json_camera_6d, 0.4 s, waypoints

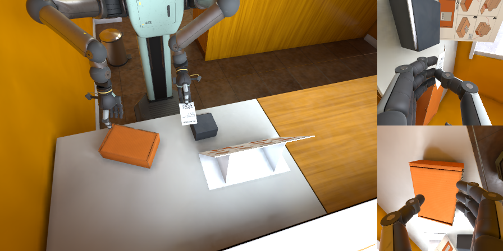R -349 -24 932, -3 77 64, 9 -63 77, 59, tips 0 -39 144, 23 38 147, 0 38 146, -23 38 146. L -10 -117 1020, 15 99 -6, 12 -8 -99, 0, tips 0 -2 139, 23 -13 147, 0 -13 144, -23 -13 147. Base. Camera 1713, 4 -57 -82
{"right": {"position": [-0.349, -0.024, 0.932], "rotation": [-0.995, -0.084, 0.047, 0.090, -0.634, 0.768], "gripper": 0.059, "thumb": [0.000, -0.039, 0.144], "index": [0.023, 0.038, 0.147], "middle": [0.000, 0.038, 0.146], "ring": [-0.023, 0.038, 0.146]}, "left": {"position": [-0.010, -0.117, 1.020], "rotation": [0.982, -0.140, 0.129, 0.119, -0.078, -0.990], "gripper": 0.000, "thumb": [0.000, -0.002, 0.139], "index": [0.023, -0.013, 0.147], "middle": [0.000, -0.013, 0.144], "ring": [-0.023, -0.013, 0.147]}, "base": [0.000, 0.000, 0.000]}

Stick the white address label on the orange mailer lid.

{"right": {"position": [-0.416, 0.053, 0.874], "rotation": [-0.975, -0.198, 0.096, 0.196, -0.581, 0.790], "gripper": 0.059, "thumb": [0.000, -0.039, 0.145], "index": [0.023, 0.038, 0.147], "middle": [0.000, 0.038, 0.146], "ring": [-0.023, 0.038, 0.147]}, "left": {"position": [-0.140, -0.066, 0.967], "rotation": [0.999, 0.021, 0.031, 0.032, -0.061, -0.998], "gripper": 0.000, "thumb": [0.000, -0.016, 0.130], "index": [0.023, -0.013, 0.147], "middle": [0.000, 0.007, 0.134], "ring": [-0.023, -0.013, 0.147]}, "base": [0.000, 0.000, 0.000]}
